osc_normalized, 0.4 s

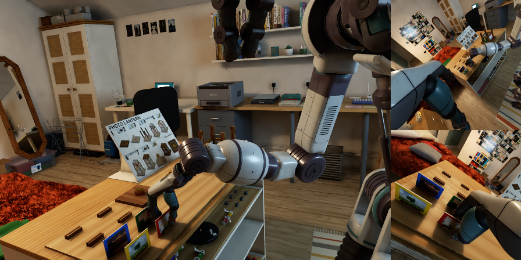R 572 -81 48, 0 0 -100, 94 -33 0, 22, tips 22 37 154, 34 80 155, 9 79 155. L 247 454 572, 0 0 -100, -71 70 0, 119, tips 22 14 152, 30 -130 154, 6 -130 154. Base. Camera 294 758 568, 17 -95 -25, -98 -16 -8

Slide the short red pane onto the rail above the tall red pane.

[0.000, 0.001, -0.002, 0.000, 0.000, 0.000, 0.75, 0.000, 0.037, 0.000, 0.000, -0.034, 0.000, 0.004, -0.026, 0.000, 0.000, 0.000, 0.000, 0.000, 0.000, 0.000, -1.00, 0.000, 0.000, 0.000, 0.000, 0.000, 0.000, 0.000, 0.000, 0.000, 0.000, 0.000, 0.000]
